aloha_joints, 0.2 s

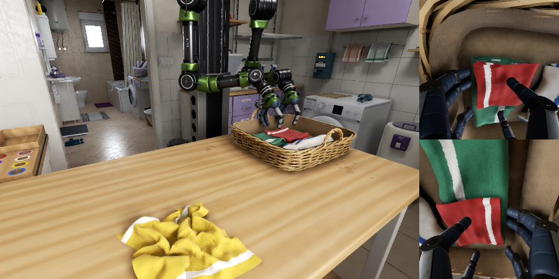R joints -40 -9 109 -27 -61 -132, 425 20 952, 12 14 -98, -99 0 -12, 62, tips 0 -40 145, 12 39 146, -12 39 147. L joints -14 -19 118 -5 -51 -163, 426 128 952, 12 -14 -98, 99 0 12, 63, tips 0 40 145, 12 -41 147, -12 -39 147. Torso joints 773. Base. Camera 1120 -763 1263, -79 49 -36, 52 85 0
[-0.240, -0.339, 2.061, -0.084, -0.894, -2.837, 0.50, 0.000, 0.040, 0.145, 0.012, -0.041, 0.147, -0.012, -0.039, 0.147, -0.704, -0.152, 1.906, -0.465, -1.057, -2.312, 0.49, 0.000, -0.040, 0.145, 0.012, 0.039, 0.146, -0.012, 0.039, 0.147, 0.773, 0.000, 0.000, 0.000]

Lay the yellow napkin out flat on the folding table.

[-0.234, -0.314, 2.104, -0.071, -0.978, -2.852, 0.50, 0.000, 0.040, 0.145, 0.012, -0.040, 0.147, -0.012, -0.040, 0.146, -0.689, -0.129, 1.947, -0.427, -1.124, -2.363, 0.49, 0.000, -0.040, 0.145, 0.012, 0.039, 0.146, -0.012, 0.039, 0.147, 0.773, 0.000, 0.000, 0.000]
